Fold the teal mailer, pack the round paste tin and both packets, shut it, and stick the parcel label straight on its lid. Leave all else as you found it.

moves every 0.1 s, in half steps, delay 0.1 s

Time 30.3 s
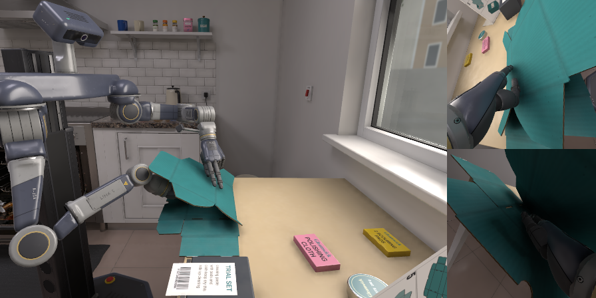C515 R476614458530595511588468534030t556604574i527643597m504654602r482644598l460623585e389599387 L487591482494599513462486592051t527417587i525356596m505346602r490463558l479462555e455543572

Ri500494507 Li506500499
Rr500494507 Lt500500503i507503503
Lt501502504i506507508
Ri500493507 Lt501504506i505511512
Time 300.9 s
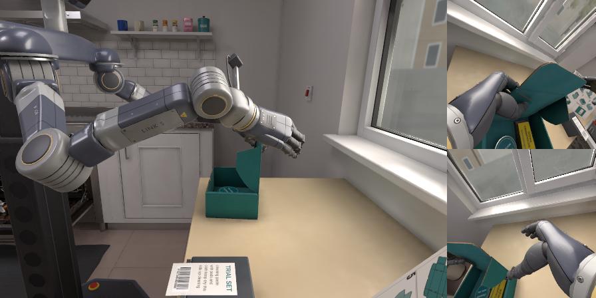C515 R531535404511563577599501485096t515492624i521602625m504602625r488603622l473600605e426537363 L530556471490533406401490507005t515465623i521447625m505444622r488442620l473440609e440543558

R554452550466492489500
R550458559464492489500
R543464567464494489500e553434541
R534472575466494487500e545440540
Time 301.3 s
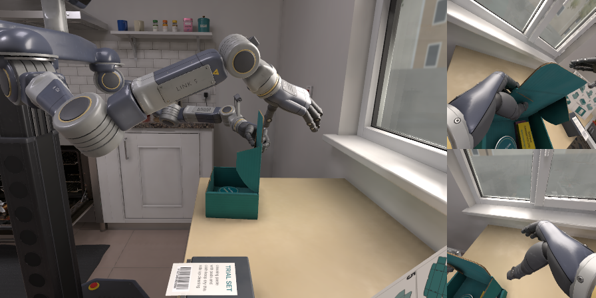C515 R544525417512583555599489494096t515492624i521602625m504602625r488603622l473600605e443519371 L530556471490533406401490507005t515465623i522447625m505444622r488443620l473441609e440543558

R526478580466492487500
R519486586466492489500
R516490587466492489500
R514490588466492489500
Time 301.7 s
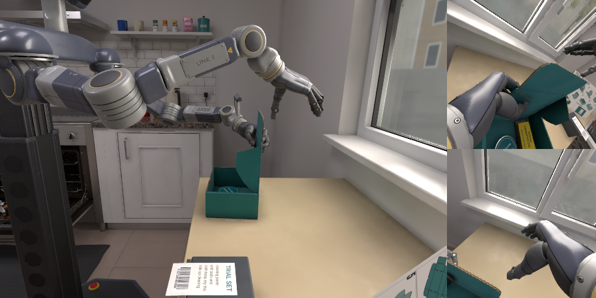C515 R549523432516592536598482503096t515492624i521602625m504602625r488603622l473600605e449511378 L530556471490533406401490507005t515465623i522447625m505444622r488443620l473441609e440543558

R515492587466492489500 Li497527485r500503499l500501500
R514492588466492489500e524462577
R514494588467492490500e522460585
R511498585478494492500
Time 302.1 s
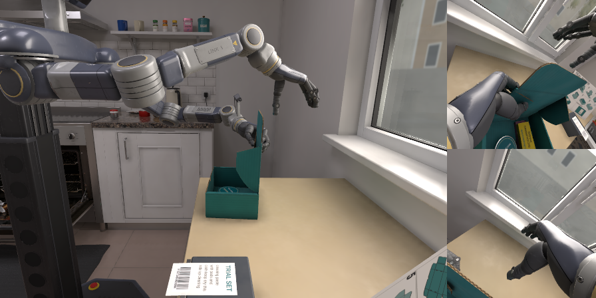C515 R553521450521597512596477514096t515492624i521602625m504602625r488603622l473600605e455503394 L530556471490533406401490507005t515465623i521447625m505444622r488443620l473442609e440543558

R504508581489498496500
R490526573
R479538561499500497500
R483528534
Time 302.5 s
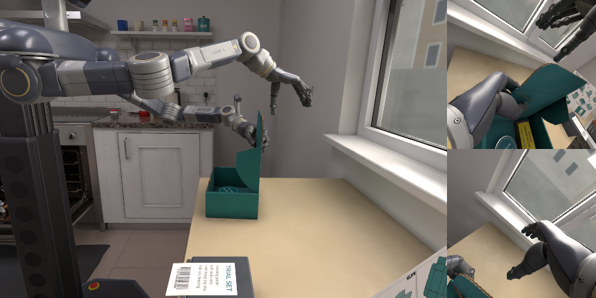C515 R554525467523597504595476518096t515492624i521602625m504602625r488603622l473600605e458500409 L530556471490533406401490507005t515465623i521447625m505444622r488443620l473442609e440543557

hold
R496500499
hold
L498508499
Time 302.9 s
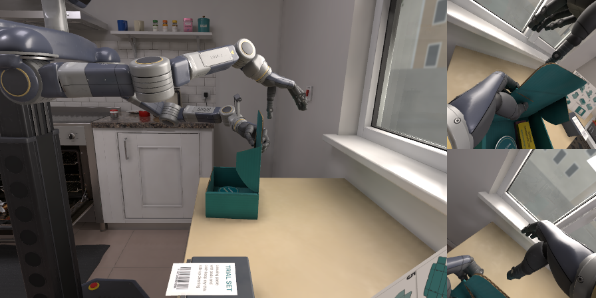C515 R552527470524597504595475518096t515492624i521602625m504602625r488603622l473600605e458502410 L530556471490533406401490507005t515465623i521447625m505444622r488443620l473442609e440543557

R499500497 L503508499502500505500
R494500498 L507506498503500510500
R480498497499498502500 L509506499502500511500
R465494497499496504500 L507508498502500511500
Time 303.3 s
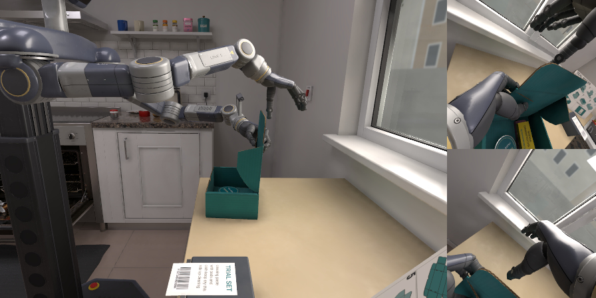C515 R552527470524597504595476519096t515492624i521602625m504602625r488603622l473600605e458502409 L531556471489533406401486507005t515465623i521447625m505444622r488443620l473442609e441542557

R462496499 L504506500
R464500499500500504500e498494482 L500506500
R468506501500500506500t501498500
R470510501t502496499
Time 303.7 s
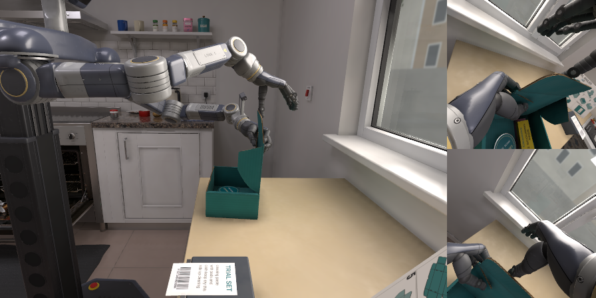C515 R543527470521598504596479520091t514496625i521602625m504602625r488603622l473600605e458502404 L532556471487533407402482507005t514467624i521449625m505445621r488443620l473442609e443540556

R472514500500500504500t502494499 Lt503468486i498524486m500503499r501503499l500501500
R474516501500500506500t502493498
R476520502498500506500t503491498
R478526500498500506500t503489497 Lt505466485i498522487m500502499
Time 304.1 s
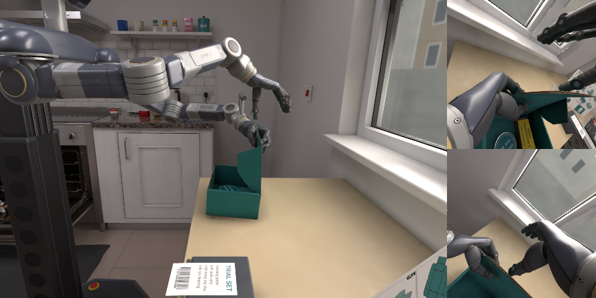C515 R539529470518598504596481520089t513498625i521602625m504602625r488603622l473600605e457503402 L531556471486534407402482508005t513468624i521451624m505446621r488443620l473442609e443540556

R481530499500500506500t504488497
R483532500500500506500t503489497
R485534501499500508500t503489497
R489532500
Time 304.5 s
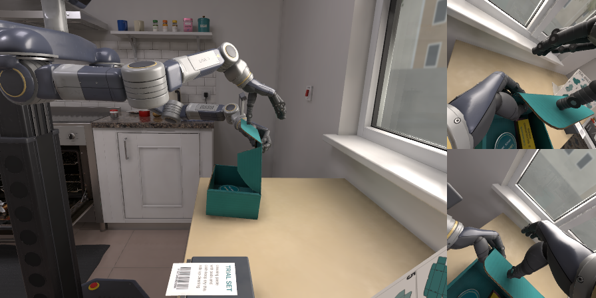C515 R535534471514599503597486520094t515494624i521602625m504602625r488603622l473600605e457505401 L532556471486534407402482508005t513468624i521450624m505446621r488443620l473442609e443540556

R491532501498500506500t502490497
R494530500498500506500t502493497
R496526499500500504500t501496498
R498520499499500502500t503499499
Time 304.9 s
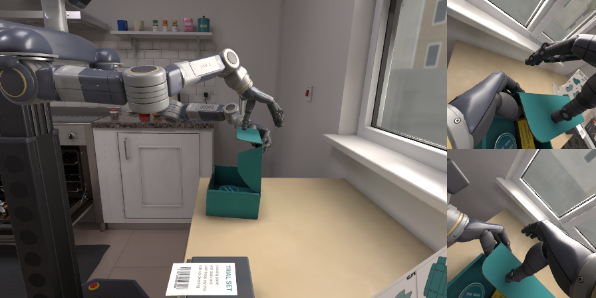C515 R534540471509600502597490520096t516487622i521602625m504602625r488603622l473600605e457507401 L532556471487533407402482508005t514468624i521450624m505446621r488443620l473442609e443540556

Rt502502501
R500506500500500500500t502503501
Rt500505502 Lt506467485l500502500
Rt501505502
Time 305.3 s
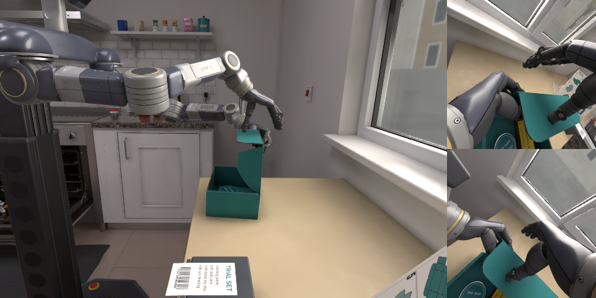C515 R533541471508600501598492520096t516489623i521602625m504602625r488603622l473600605e457508402 L532556471487533407402482507005t514468624i521450625m505446621r489444620l473442609e443540556

Rt503506502
Rt505506501
Rt504505501
Rt502504500
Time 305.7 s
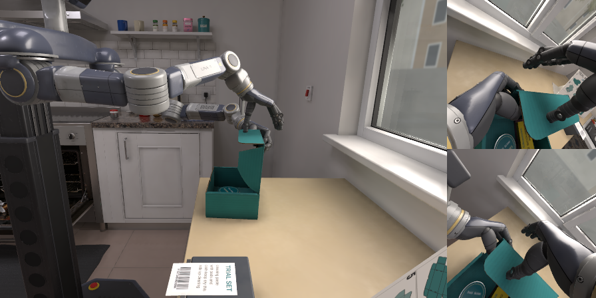C515 R533541471508600501598492520096t517492624i521602625m504602625r488603622l473600605e457508402 L532556471487533407402482507005t515467623i521449625m505445622r489444620l473443609e443540556

hold
L498504499t502483494i499513494m500501499r500502499
Rt501503501 L498502499t500501500i500501500m500501500r500501500l500501500
L496500499t500502500i499499500m500499500r500498500l500498500
L492498499t500502500i499497500m500497500r500497500l500497500e500494504
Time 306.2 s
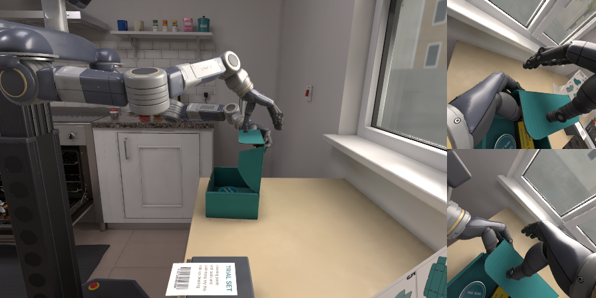C515 R534542471508600502598492520095t517492623i521602625m504602625r488603622l473600605e457508402 L532556471487534407402482507007t515469624i522448625m505445622r488443620l473443609e443540556

L490498498500500500500t500502499i500496499m500496500r500496500l500495500e500496506
Re499498497 L489498500t500507500i500488499m500490501r500492501l500492500
Rt500504501 L491500501t500516500i500480499m500483502r500485501l499486500
L492498499t501525500i499473500m500480503r500479501l498480501
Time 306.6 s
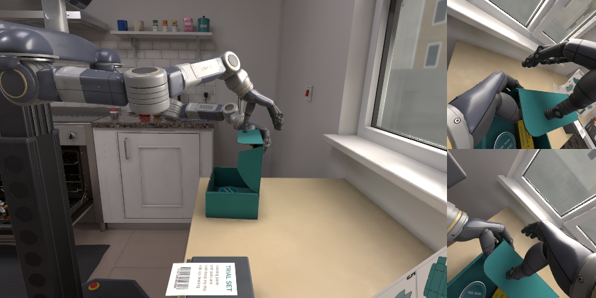C515 R533542471508600502598492520095t517492624i521602625m504602625r488603622l473600605e457508402 L531556471487534407402482507022t514475623i522439625m505437622r488436621l473435609e442540558

L492498499t501533498i499472500m499477503r500476501l499477499
L492498499t502536495i500473500m499474502r499473500l499478496
L492498499t501528494i500481500m499475500r499476500l501483494
L490498498t501507499m500483499l501488495
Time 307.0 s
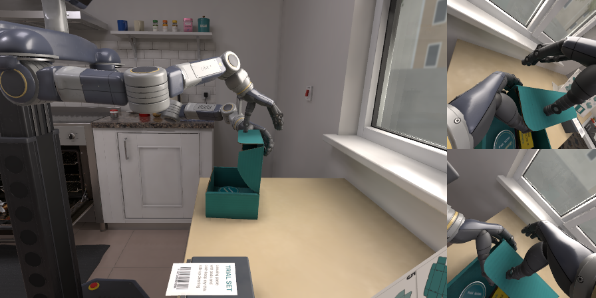C515 R533541471508600502598492520095t517492624i521602625m504602625r488603622l473600605e457507401 L529556471487534407402482507096t516515621i521403625m504406626r488404622l472407607e441540559

Rt500504500 L490500498t499494502i500495499r500493499l501493497
L492500499t499491504l500496498
L491498501t499493503l499497499
Rt500503501 L490500498t498495502
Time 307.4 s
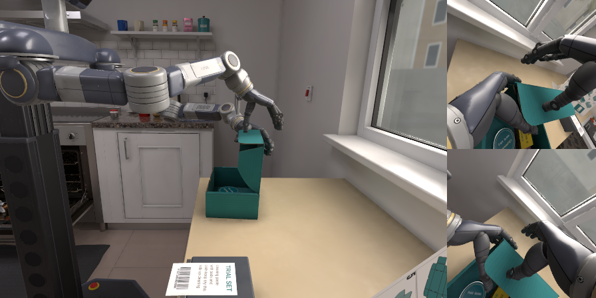C515 R533541471508600502598492520094t517493623i521602625m504602625r488603622l473600605e457507401 L528556471487534407402482507096t516514622i521395624m504394625r488393621l472397603e440540560

L490500498
L492500499
L492500499
L492498499t498499500
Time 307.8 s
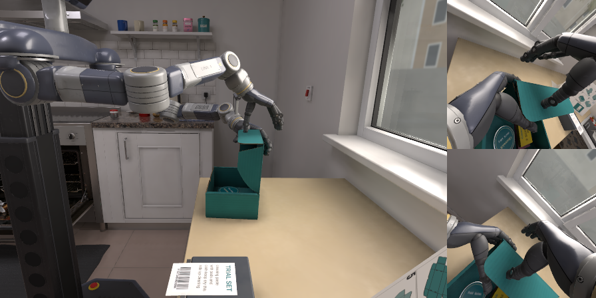C515 R533542471508600502598492520095t517492624i521602625m504602625r488603622l473600605e457507402 L526556472487534407402481507096t515511624i521394624m504394625r488393621l472395602e439541561

Rt499504500 L492498499
L492498499t500501499
L490498498t501502499
L490498498
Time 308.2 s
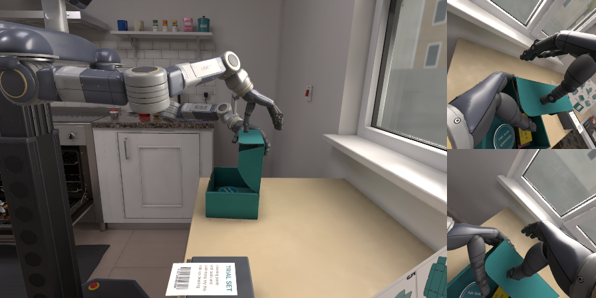C515 R533542471508600502598492520094t516494623i521602625m504602625r488603622l473600605e457507402 L525556472487534407402482507096t514510623i521394624m504394625r488393621l472395602e438541562

L490498498
Rt500502501 L492498499t500501500
L492498499
Rt499503501 L490498498
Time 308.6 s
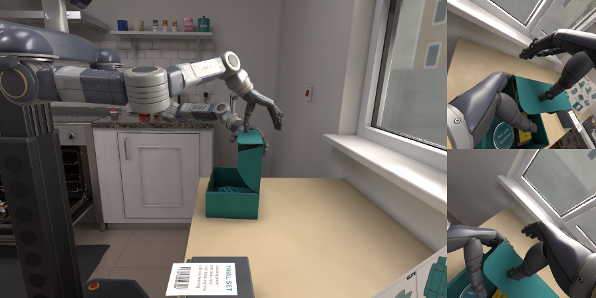C515 R534542471508600502598492520094t516493624i521602625m504602625r488603622l473600605e457507401 L523555472487534407402481507096t515512623i521394624m504394625r488393621l472395602e437541563

L490498505
L489498517
L490498537e484500515
Rt499503500 L493498557e478502519
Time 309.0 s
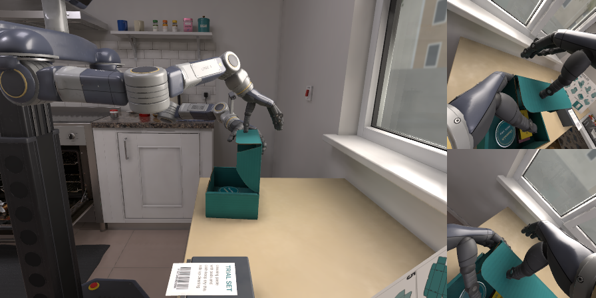C515 R533542471508600502598492520094t516493624i521602625m504602625r488603622l473600605e457507401 L521555476487534407402481507096t515512623i521394624m504394625r488393621l472395602e434541566

L495498577e473506522
L495498592e471506521
L502506592501504498500e481506512
L511522583503508497500e498504499
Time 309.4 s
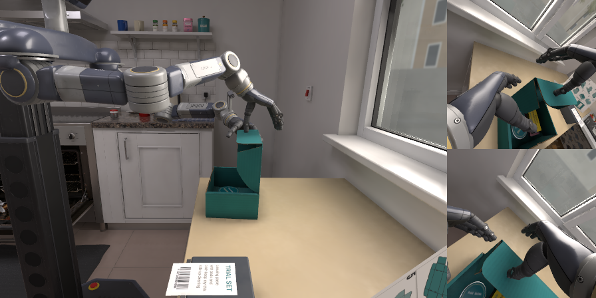C515 R533541471508600502598492520093t516494624i521602625m504602625r488603622l473600605e457507401 L521555492487534407402482507096t515512623i521394624m504394625r488393621l472395602e429542570

L515542561507514494500e517504483
L514558537511520487500e530502471
L510572514512526485500e539502459
L504578500515526484500e545500455
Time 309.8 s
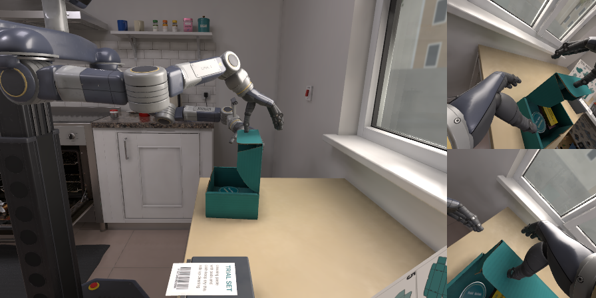C515 R534541471508600502598492520093t516494624i521602625m504602625r488603622l473600605e457507401 L524566505478540411402488518096t515512623i521394624m504394625r488393621l472395602e431543567

L502576484515526484500e546498451
L499572470515526484500e548494445
L495560451515526484500
L493542433512524485500
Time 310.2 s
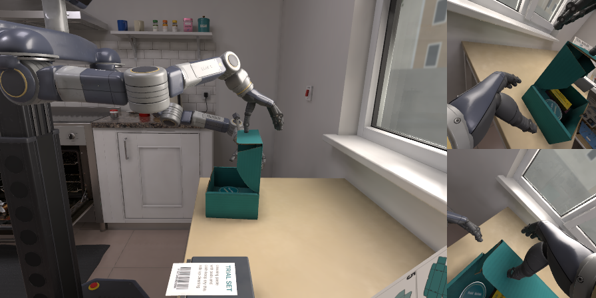C515 R534542471508600502598492520093t516494624i521602625m504602625r488603622l473600605e457507401 L524583501467551421407496537096t515512623i521394624m504394625r488393621l472395602e440543557

L486524422509516488500
R499502497 L480512418
L481504437503502499500
L490500471
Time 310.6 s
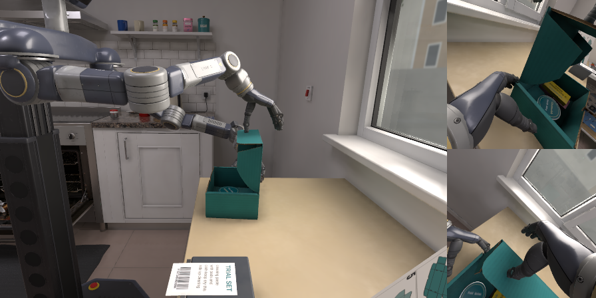C515 R533542471508600502598492520093t516495624i521602625m504602625r488603622l473600605e457507401 L521589485462557427411500546096t515512623i521394624m504394625r488393621l472395602e443545549

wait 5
Lt501499500
hold
hold
hold
Lt501498500
Lt502498500
Lt502497500
Lt502497501
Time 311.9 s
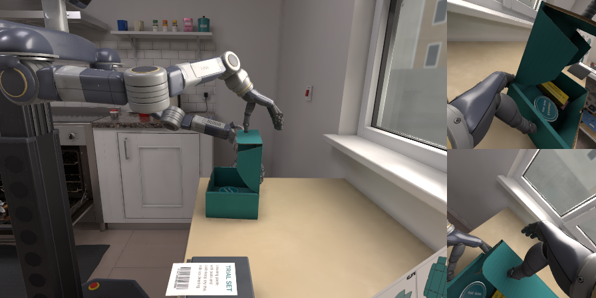C515 R533542471508600502598492520093t516494624i521602625m504602625r488603622l473600605e457507401 L520589483462558428411500546096t515511622i521394624m504394625r488393621l472395602e443546549

Lt502496501
Lt502497501
Rt500501500
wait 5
Rt501501501
hold
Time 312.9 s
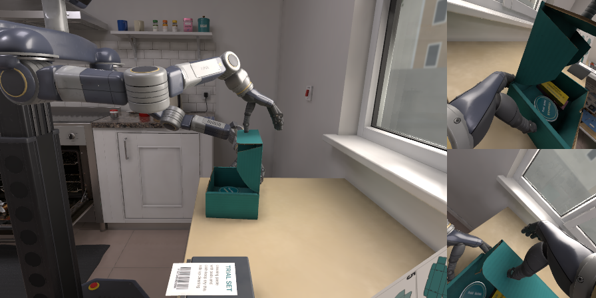C515 R533542471508600502598492520093t516494623i521602625m504602625r488603622l473600605e457507401 L520589483462558428411500546096t515511622i521394624m504394625r488393621l472395602e443546549

hold
hold
Rt500503500
hold
hold
Lt501498501
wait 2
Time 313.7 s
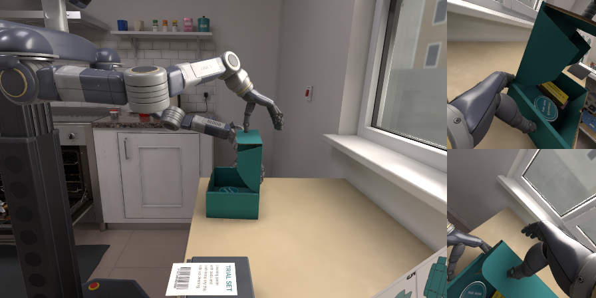C515 R533542471508600502598492520093t516494624i521602625m504602625r488603622l473600605e457507401 L520589483462558427411500546096t515511623i521394624m504394625r488393621l472395602e443546549

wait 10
L497500497500498500500
hold
hold
hold
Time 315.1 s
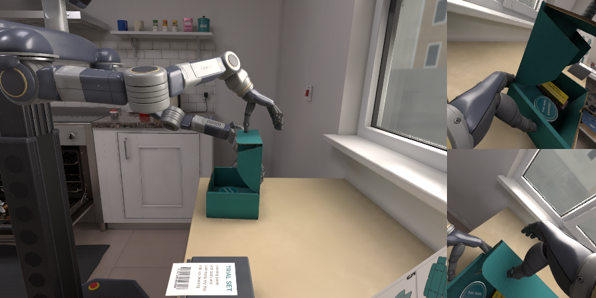C515 R533542471508600502598492520093t516494624i521602625m504602625r488603622l473600605e457507401 L520589483462557427411500546096t515510623i521394624m504394625r488393621l472395602e443546549

hold
hold
hold
Rt501501500
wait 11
Rt501502500
hold
hold
Rt502501501
Rt502502501
Rt502502501
hold
hold
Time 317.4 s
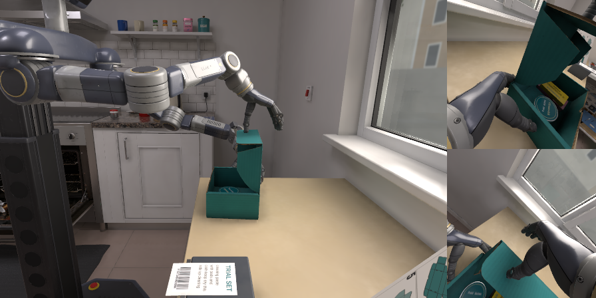C515 R533542471508600502598492520094t517493624i521602625m504602625r488603622l473600605e457507401 L520589483462557427411500546096t515510623i521394624m504394625r488393621l472395602e443546549

R496504499t501502500
R480510503
R462520509
R457526507
R458530504
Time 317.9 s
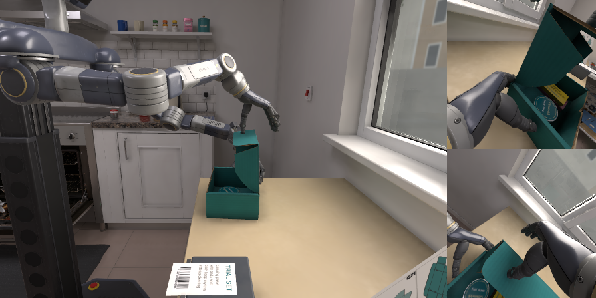C515 R530543472508600501598492520093t515494624i521602625m504602625r488603622l473600605e457509400 L520589483462557427411500546096t515510623i521394624m504394625r488393621l472395602e443546549

R461530502502500494500 Lt501498500
R463530501504500491500
R465530502503500486500t504501500e490524475 Lt501498500
R468532501504502484500e490520475
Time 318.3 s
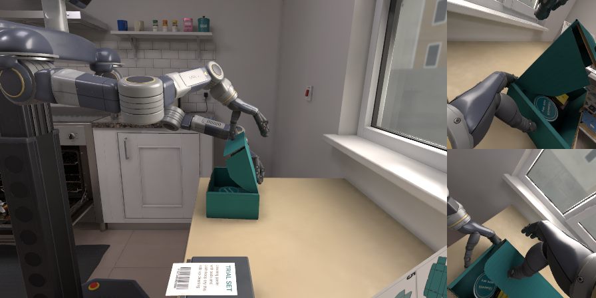C515 R521549472511599502597488520093t515495624i521602625m504602625r488603622l473600605e455513395 L520589483462557427411500546096t515510623i521394624m504394625r488393621l472395602e443546549

R470534501504500484500e490528481 Lt501497501
R472534500503500486500e488532481
R472534500504500484500e489530485
R475534499504500484500
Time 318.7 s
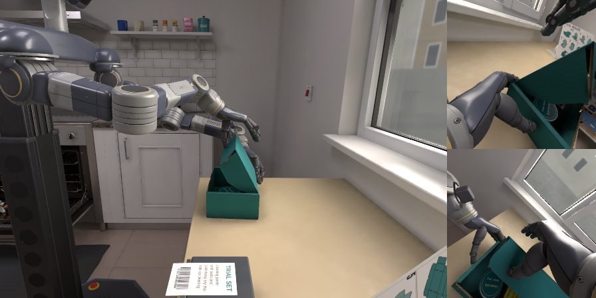C515 R514556473523597505595476520093t518495623i521602625m504602625r488603622l473600605e452519389 L520589483462557427411500546096t515510623i521394624m504394625r488393621l472395602e443546549

R477534498504500484500 Lt501498500
R480532497503500486500t500502501
R485522499504500491500t499502501 Lt502499500
L498498499
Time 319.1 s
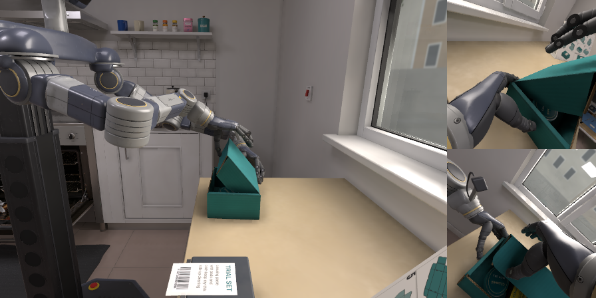C515 R510561473532595507593468520093t519494623i521602625m504602625r488603622l473600605e450525387 L520589483462557427411500546096t515509623i521394624m504394625r488393621l472395602e443546549

Rt498502500
hold
hold
hold
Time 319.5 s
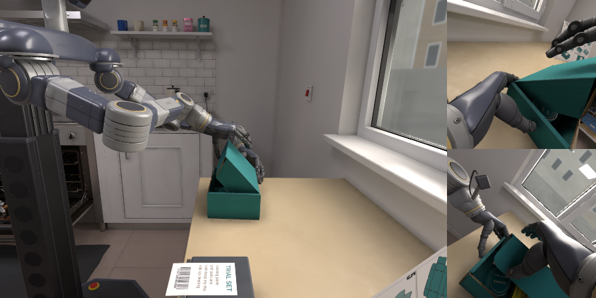C515 R509562473533594508592466519093t518494624i521602625m504602625r488603622l473600605e450526387 L520589483462557427411500546096t516509623i521394624m504394625r488393621l472395602e443546549

hold
Rt498501500
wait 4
Rt498501500
Li500501500
hold
Rt498501500 Li500502500
Li500503501
Rt497501500 Li500505502
Li500506502
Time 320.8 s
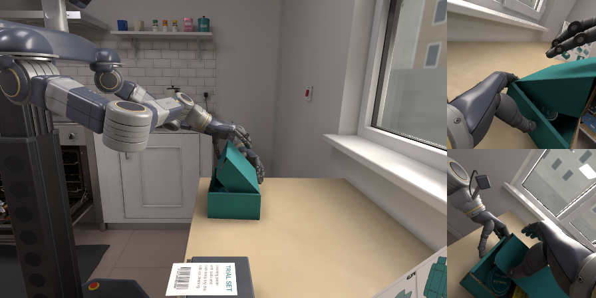C515 R509562473533594508592466519092t517495624i521602625m504602625r488603622l473600605e450526387 L520589483462557427411500546096t516509623i521395624m504394625r488393621l472395602e443546549

Li499507502
Li499508502
hold
Li500509502
Li500510502
hold
Rt497502500 Li500511503
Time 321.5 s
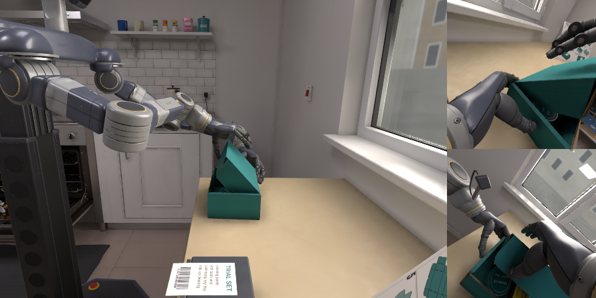C515 R509562473533594508592466519093t516494624i521602625m504602625r488603622l473600605e450526387 L521588483463557427411500546096t516509623i521398625m504394625r488393621l472395602e443546549

Li500512503
Li500511503
hold
Li500510502
hold
Lt500498501
Li500509502
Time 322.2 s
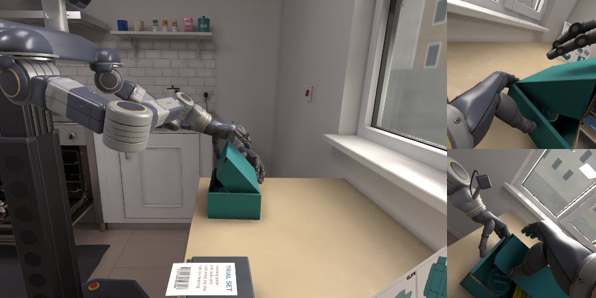C515 R509562473533594508592467519093t516494624i521602625m504602625r488603622l473600605e450526387 L521588483463557427411500545096t516509623i521399626m504394625r488393621l472395602e443546549

Rt497502500
hold
Lt500499500
hold
hold
hold
Lt500499500
hold
hold
Rt497502500 Lt500498500i501510502
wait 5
Li500509502
hold
hold
hold
Rt497502500
hold
Li499510502
hold
hold
hold
hold
Lt501499501
hold
Li501510502
Rt496502500 Lt501499500
hold
Lt501499500i500509502
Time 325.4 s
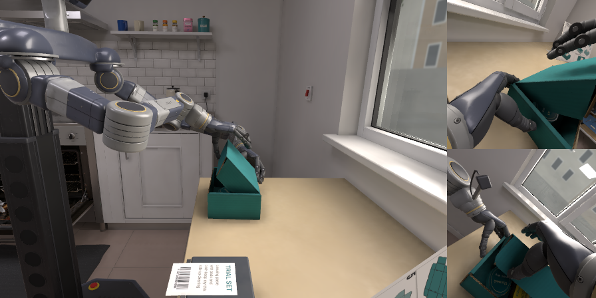C515 R509562473533594508592467519093t515494623i521602625m504602625r488603622l473600605e450526387 L521588483463557427411500545096t516508623i521399626m504394625r488393621l472395602e443546549

hold
Rt497502500
hold
hold
hold
hold
Rt498502500
hold
hold
hold
Lt501499500
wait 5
Rt498502501
hold
hold
hold
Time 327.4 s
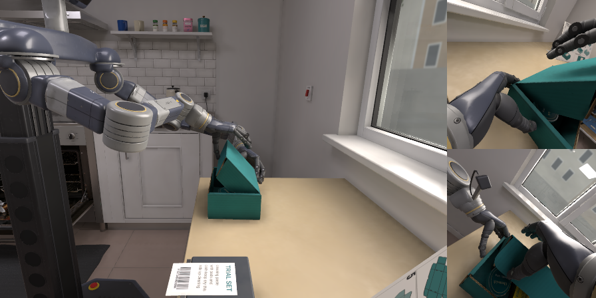C515 R509562473533594508592466519095t515492623i521602625m504602625r488603622l473600605e450526387 L521588483463557427411500545096t516508623i521400626m504394625r488393621l472395602e443546549

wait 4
Li499508502
hold
hold
Li500508501
Li500507501
Li500506501
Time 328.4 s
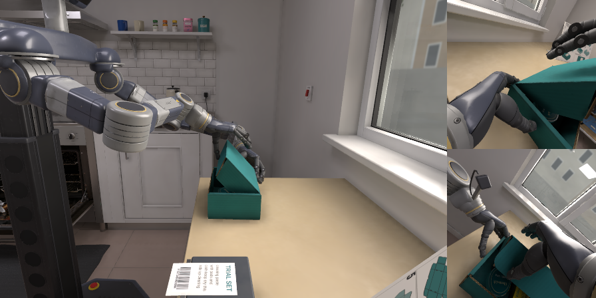C515 R509562473533594508592466519095t515492624i521602625m504602625r488603622l473600605e450526387 L521588483463557427411500545096t516508623i520400626m504394625r488393621l472395602e443546549

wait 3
Li500507501
Li500508502
hold
hold
Li501509502
hold
R503502497498500499500t499505502i500495500m500496500r500497500l500496502 Li500508501
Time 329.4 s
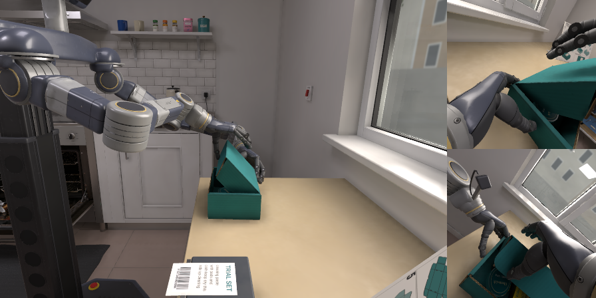C515 R509562473533594508592466519096t515492624i521602625m504602625r488603622l473600605e450526387 L521588483463557427411500545096t516508623i521400626m504394625r488393621l472395602e443546549

R504508501495500513500t500504501i500487500m500488500r500489500
R506514507492500527500t500503501m500488500r500489500l500496502 Li500507501
R504516506492498533500t500511502i500501501m500502500r500497500l500499500e517474528 Li500508502
R500516504494498534500 Li500509502
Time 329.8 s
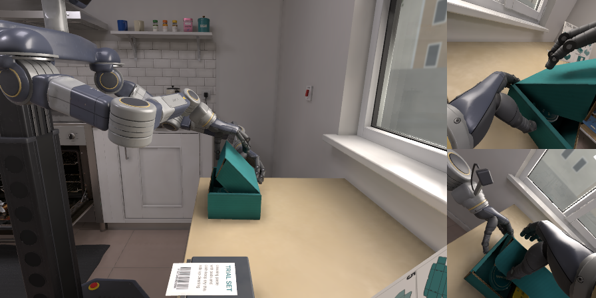C515 R510565474519598504596481520084t515491624i521590625m504591625r488592622l473595607e452524390 L521588483463557427411500545096t516508623i521401626m504394625r488393621l472395602e443546549

R497514501494500528500t501515501i500499500m500502500r499498500l500497501 Li500508502
R496512500496500518500
R492510499499500502500
R488512498503500493500
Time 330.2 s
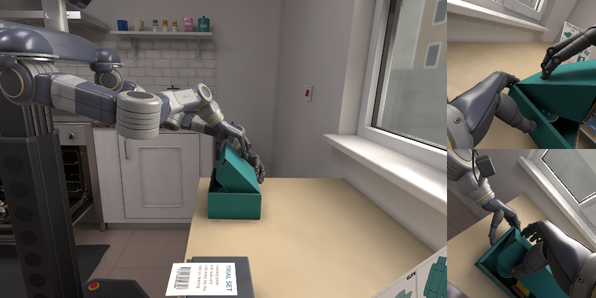C515 R508568474501600500598499521080t514498624i521592626m504595625r487591622l473589609e454521394 L521588483463557427411500545096t516508623i521401626m504394625r488393621l472395602e443547549

R487516500502500488500l499503499 Li500507501
R489518500502500488500t501506501i500497501
R489520500502500490500i500496501
R489524500504500491500
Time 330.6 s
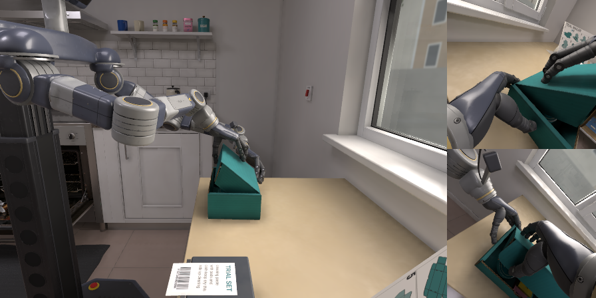C515 R506571474510599502597490521080t514499624i521594626m504594625r487591622l473590609e452524391 L521588483463557427411500545096t516508623i521401626m504394625r488393621l472395602e443547549

R489526500504500491500
R487524500502500490500e494512493 Li500508502
R487524500501500492500
R489520500500500494500
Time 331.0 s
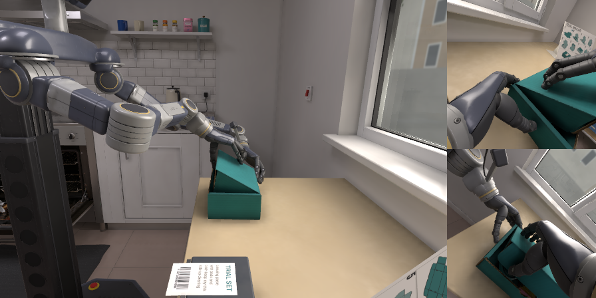C515 R504575474519598504596481521079t515500625i520593626m504594625r487591622l473590609e450528389 L521588483463557427411500545096t516508623i521401626m504394625r488393621l472395602e443546549

R494514500
Lt500499500
Rt498505500 Li500507501
hold
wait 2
